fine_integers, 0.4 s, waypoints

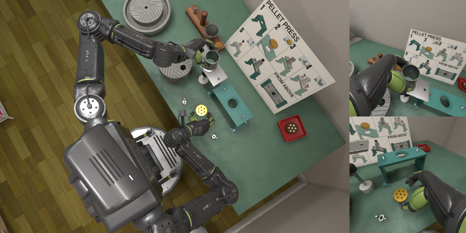R 398 46 56, 39 47 -79, 78 -63 0, 59, tips 15 10 124, 24 84 126, 7 83 125, -10 40 66, -21 39 59. L 516 202 234, 42 -56 -71, -81 -59 -1, 48, tips 15 -16 124, 23 -79 125, 6 -79 125, -11 -43 56, -22 -42 51. Base. Camera 212 -32 1106, 7 12 -99, 86 -52 0
39797,4562,5583,-24768,-11792,-8401,5875,1492,973,12416,2354,8359,12559,683,8335,12533,-1026,4038,6564,-2140,3900,5919,51590,20207,23439,23439,-11926,9706,4784,1454,-1625,12415,2342,-7925,12547,556,-7891,12481,-1052,-4302,5561,-2206,-4164,5084,0,0,0

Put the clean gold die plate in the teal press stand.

39767,4567,5594,-24764,-11794,-8403,6412,1490,-576,12478,1834,10047,12578,485,5132,9863,-1029,4035,6567,-2110,3905,5930,51538,20247,23630,23426,-11923,9732,3305,1864,-4929,11427,2182,-6158,12249,516,-6221,11951,-1073,-4329,5517,-2145,-4118,5180,-18,8,0
